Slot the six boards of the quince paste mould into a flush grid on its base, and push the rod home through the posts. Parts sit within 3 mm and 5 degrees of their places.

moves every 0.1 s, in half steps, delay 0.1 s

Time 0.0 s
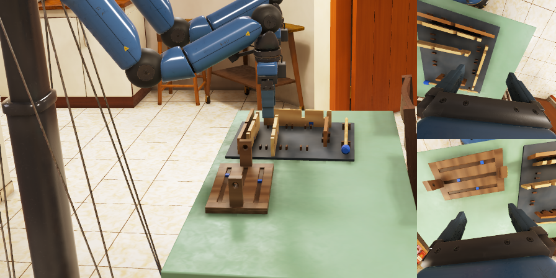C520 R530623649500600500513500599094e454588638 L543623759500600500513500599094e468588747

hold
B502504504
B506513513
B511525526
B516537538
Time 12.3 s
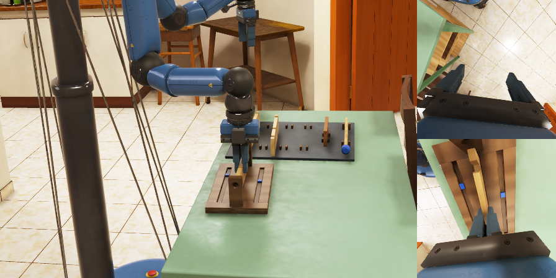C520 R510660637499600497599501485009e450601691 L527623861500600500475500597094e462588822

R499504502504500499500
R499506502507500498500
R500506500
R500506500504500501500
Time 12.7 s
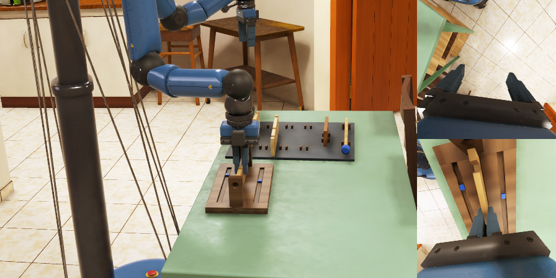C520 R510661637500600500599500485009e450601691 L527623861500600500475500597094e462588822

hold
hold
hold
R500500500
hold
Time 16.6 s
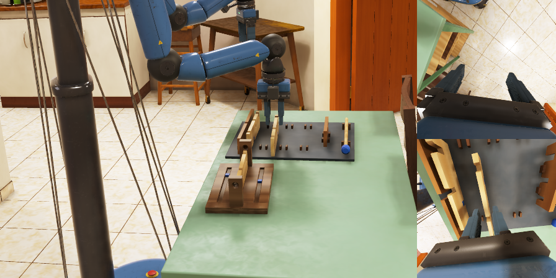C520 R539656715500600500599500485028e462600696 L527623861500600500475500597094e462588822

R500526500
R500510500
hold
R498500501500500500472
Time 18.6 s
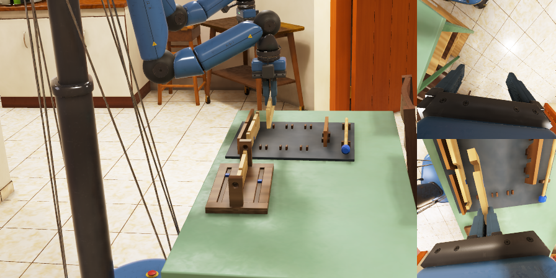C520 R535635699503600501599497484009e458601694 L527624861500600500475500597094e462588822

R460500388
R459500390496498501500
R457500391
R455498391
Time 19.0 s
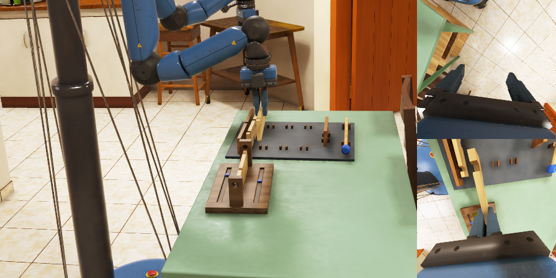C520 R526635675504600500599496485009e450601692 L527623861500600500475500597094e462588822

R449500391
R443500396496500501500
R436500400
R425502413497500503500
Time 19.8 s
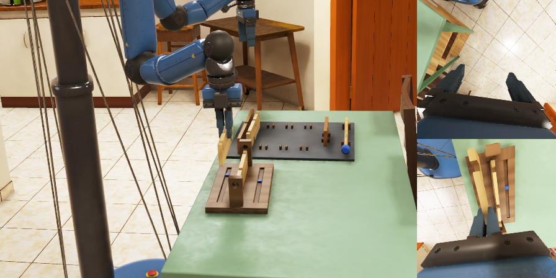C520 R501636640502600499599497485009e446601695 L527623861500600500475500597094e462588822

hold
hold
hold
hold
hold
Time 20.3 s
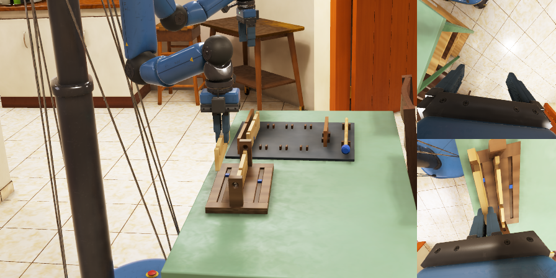C520 R499639639500600500599500485009e446601695 L527623861500600500475500597094e462588822

R499500498
hold
hold
hold
R500524500
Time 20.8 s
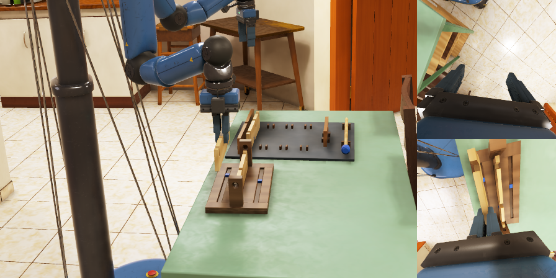C520 R499639639500600500599500485009e446601695 L527623861500600500475500597094e462588822

R501548502502500501500
R501560504504500501500
R501562502504500499500
R499554502
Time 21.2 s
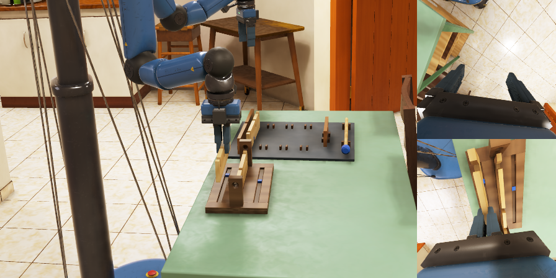C520 R499648639500600502599501485009e445601696 L527623861500600500475500597094e462588822

R498540501
R498522499500500500500
R500506500
hold
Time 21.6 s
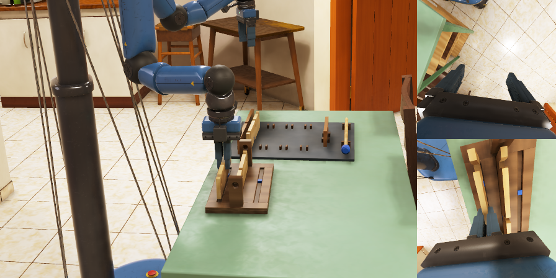C520 R499657639500600503599500485009e445601696 L527623861500600500475500597094e462588822

hold
hold
R498502499
R498506499
R498508499
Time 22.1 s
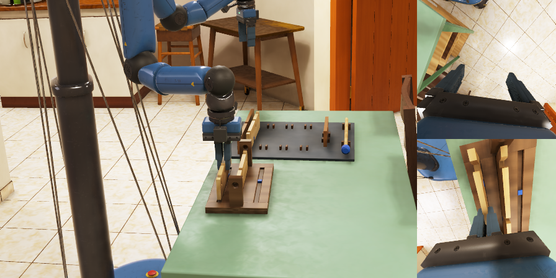C520 R499658639500600503599501485009e445601696 L527623861500600500475500597094e462588822

R500508500
R499506496
R498504493
R499502496498500499500
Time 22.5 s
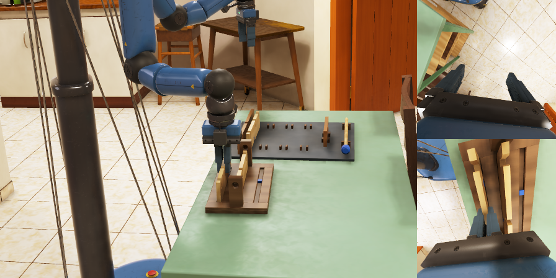C520 R499659639500600503599500485009e445601696 L527623861500600500475500597094e462588822

R500504500496500501500
R499506502494500500500
R499506502
hold
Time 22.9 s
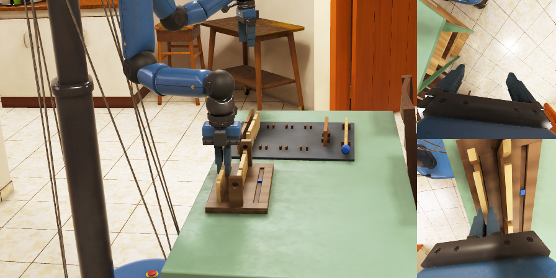C520 R499661639500600500599500485009e444601697 L527623861500600500475500597094e462588822

hold
R500500500500500500513
hold
hold
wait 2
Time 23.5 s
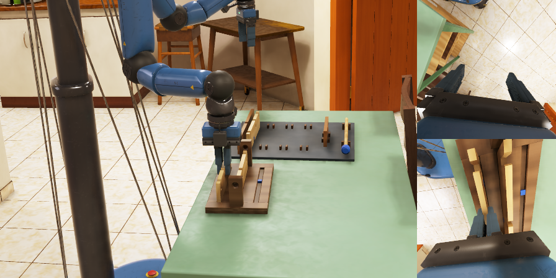C520 R499661639500600500599500485011e444601697 L527623861500600500475500597094e462588822

R500500500
R500496500
R500474500
R502450501
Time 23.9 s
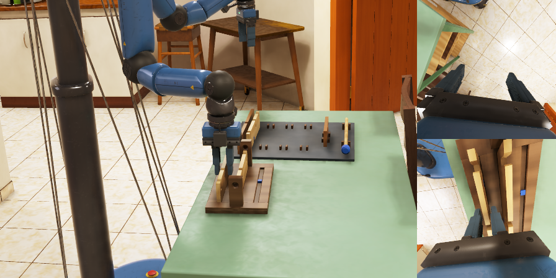C520 R499661639500600500599500485022e444601697 L527623861500600500475500597094e462588822

R516428509
R534422520
R555450545502502501500
R573484570
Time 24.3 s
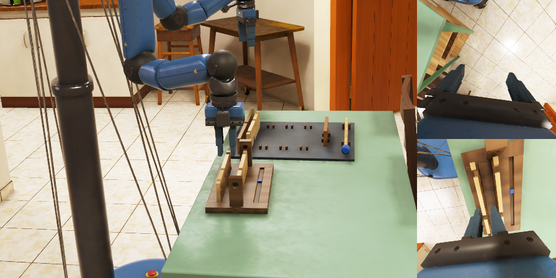C520 R503646641500600499599500485022e445601695 L527623861500600500475500597094e462588822

R568500589500502500500
R551504605500502500493
R534504612
R525502614
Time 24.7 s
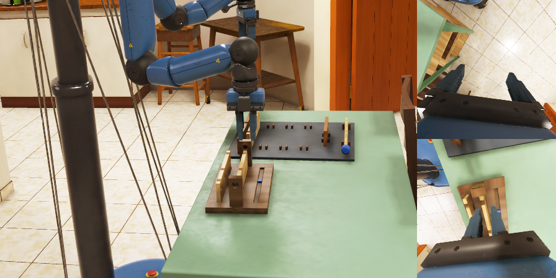C520 R517645660499600499599500484022e446601694 L528623861500600500475500597094e462588822

R521502614502502499500
R518504616
R514506617502502501500
R510504615502502501500
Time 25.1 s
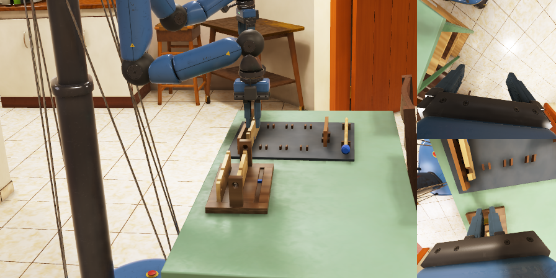C520 R522645685500600499599500483015e444601693 L527623861500600500475500597094e462588822

R505504616502502499500
R503504618502504499500
R502512613
R500522600
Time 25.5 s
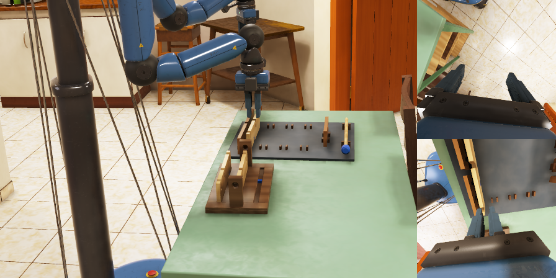C520 R523646710500600499598500481015e447601692 L527623861500600500475500597094e462588822

R500532565
R500538529
R500526508
hold
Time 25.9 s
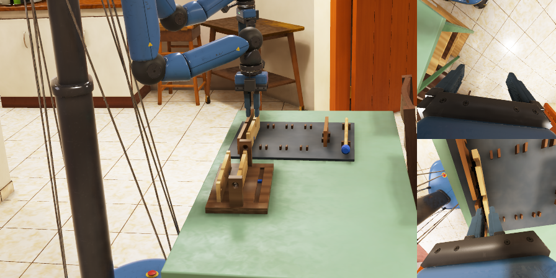C520 R523652725500600500598500480015e451601693 L527624861500600500475500597094e462588822

hold
hold
R501510502500502500500
R503522503
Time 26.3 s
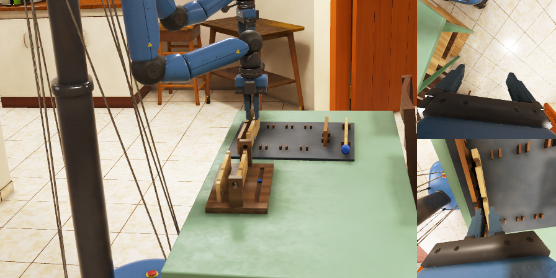C520 R523653725500600500598500480015e450601693 L527623861500600500475500597094e462588822

R503528503
R500526500
R500524500
R498522499
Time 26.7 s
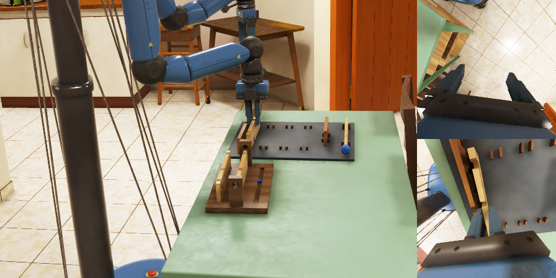C520 R524659726500600500598500480015e451601694 L527623861500600500475500597094e462588822

R500514500
hold
hold
R500498500500500500485
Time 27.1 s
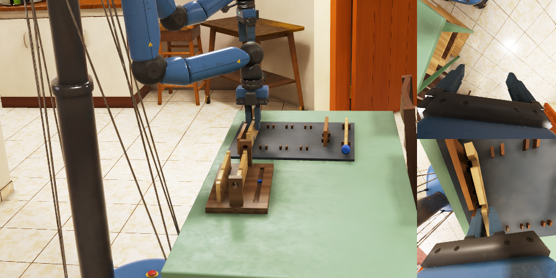C520 R524662726500600500598500480015e451601694 L527623861500600500475500597094e462588822

hold
hold
hold
hold
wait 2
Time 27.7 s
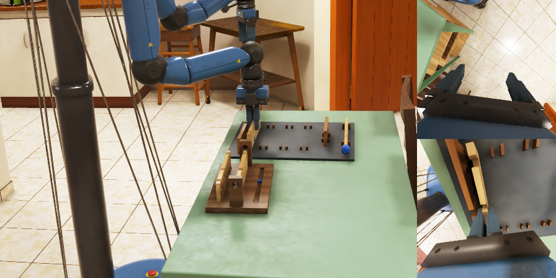C520 R524662726500600500598500480009e451601694 L527623861500600500475500597094e462588822

hold
R500472500
R500442500
R499414498
R498398491498492499500
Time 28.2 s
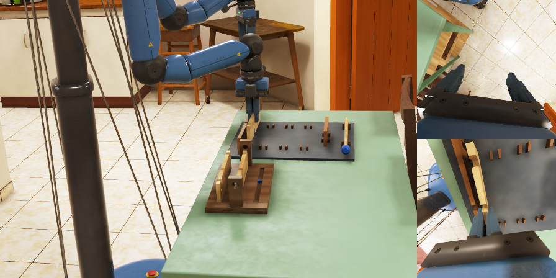C520 R524653726500600500598500480009e451601694 L527623861500600500475500597094e462588822

R498410470499468498500
R499436446501444496500
R499466431499430496500
R499488427497426497500
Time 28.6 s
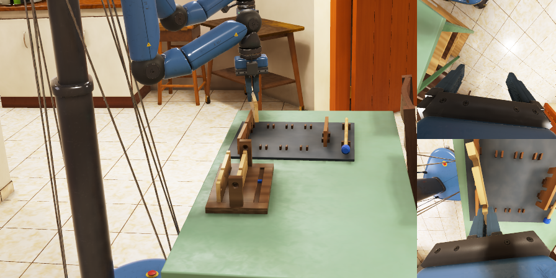C520 R524636718503600501600497509009e450601693 L527624861500600500475500597094e462588822

R497498426496426499500
R499498427496426501500
R499498427496426501500
R496500428496426501500
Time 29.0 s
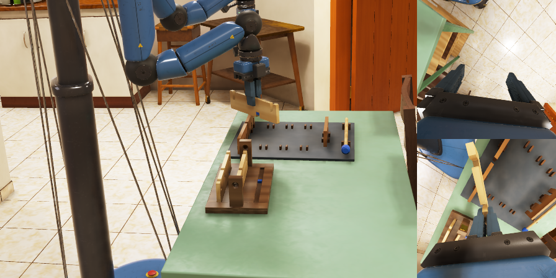C520 R523635701503600501579497561009e446601692 L527623861500600500475500597094e462588822

R496500428496426499500
R499498427496426499500
R499498427494426498500
R499500427494426498500
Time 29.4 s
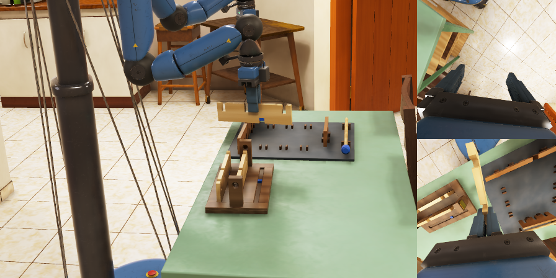C520 R523635685504600500534498594009e445601693 L527623861500600500475500597094e462588822

R499500427496424501500
R499498427496424501500
R499498427494426500500
R499498427494426500500
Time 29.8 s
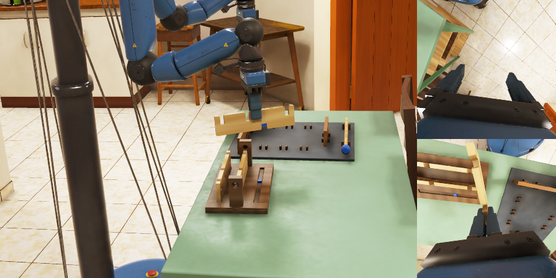C520 R522635669504600500477501597009e447601693 L527623861500600500475500597094e462588822

R499498427495426503500
R497498426495426503500
R499498427495424503500
R498500429497426503500
